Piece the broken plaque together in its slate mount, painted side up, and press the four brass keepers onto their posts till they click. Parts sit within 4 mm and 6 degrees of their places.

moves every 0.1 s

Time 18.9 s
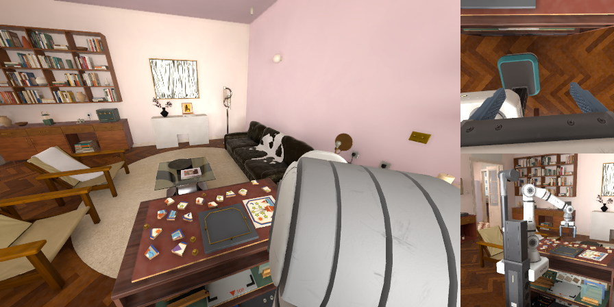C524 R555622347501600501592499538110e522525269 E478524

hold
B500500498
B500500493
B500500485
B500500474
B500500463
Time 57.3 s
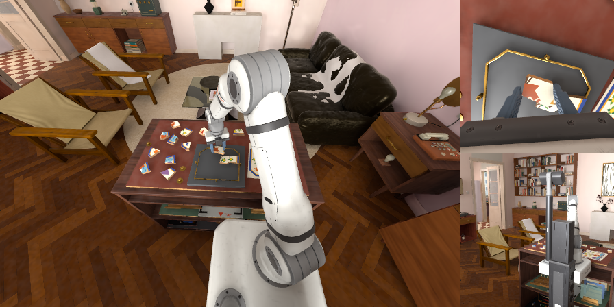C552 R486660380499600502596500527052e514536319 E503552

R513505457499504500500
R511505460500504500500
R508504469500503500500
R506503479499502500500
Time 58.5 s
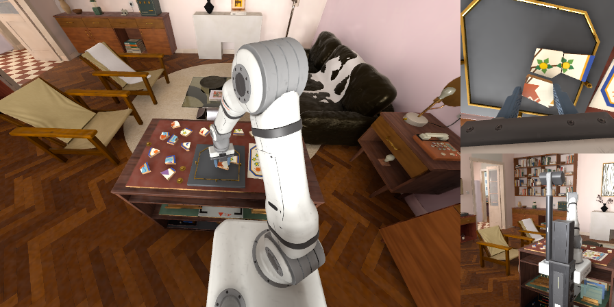C552 R492664361499600501598501521052e516530311 E503552

R500506500
R500506500
R500505500
R500504501
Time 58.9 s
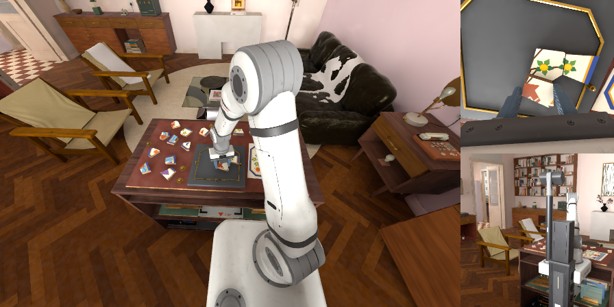C552 R491667361499600501598501521052e515532313 E503552

R500504501
R500504500
R500504500
hold
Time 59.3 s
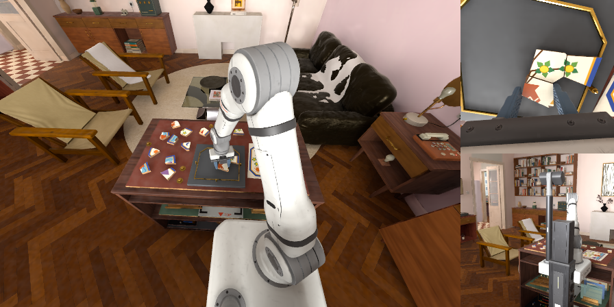C552 R491669361499600501598501521052e515533314 E503552

R500501500
R500500500500500500510
R500500499500500500506
hold
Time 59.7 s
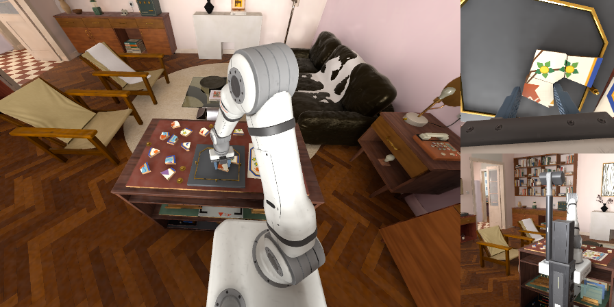C552 R491669361499600501598501521060e515533315 E503552

hold
hold
hold
hold
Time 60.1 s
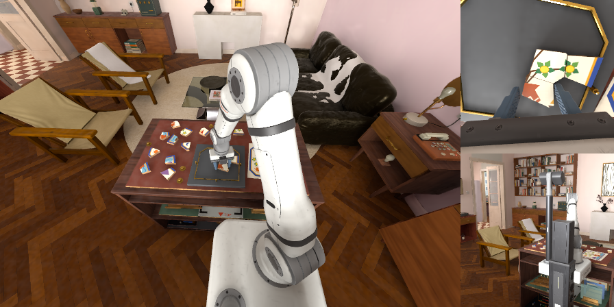C552 R491669361499600501598501521058e515533315 E503552

hold
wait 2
R500495500
R500490500
R500483500
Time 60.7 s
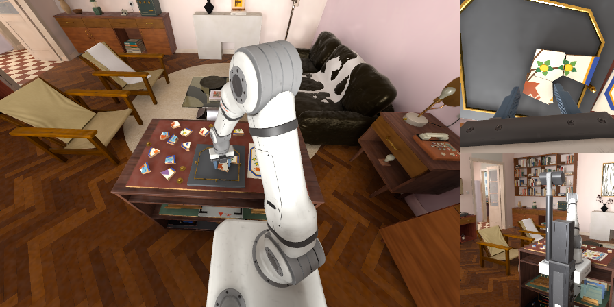C552 R491666361499600501598501521058e515532313 E503552

R501479501500501500500
R505480506500506500500
R511486513500513500517
R518493524500523500500
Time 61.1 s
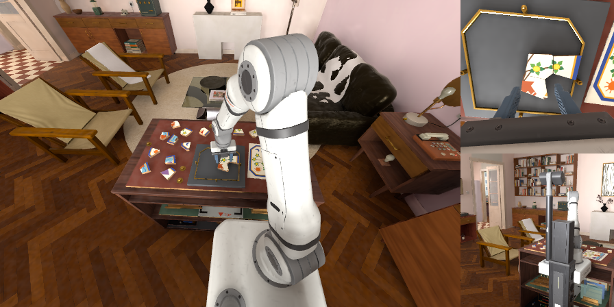C552 R495659365499600502600501508058e519529310 E503552

R525498533500531500500
R530500539500536500500
R532500541500537500500
R533500542500538500500
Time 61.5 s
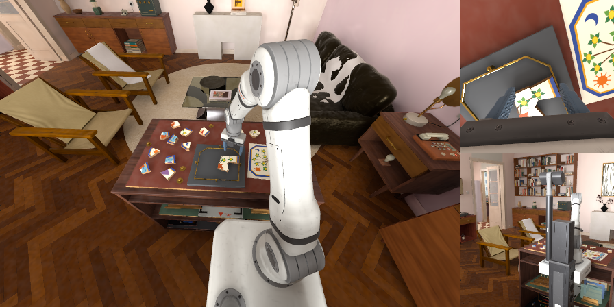C552 R507659381499600501591501458075e524532317 E503552

R533500542500538500500
R533500542500538500500
R532500542501538499500
R532502542501538499500
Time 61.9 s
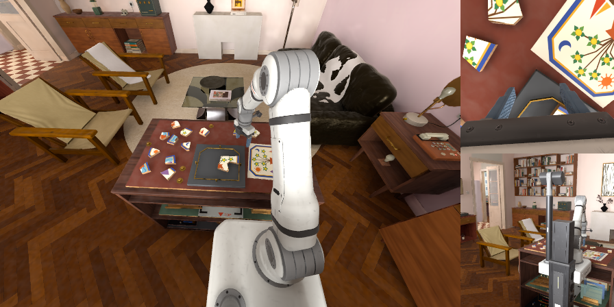C552 R521659399500600502554501416075e530539327 E503552

R533504542500538500500
R533507542500538500500
R533508541500538500500
R531509539500537500500
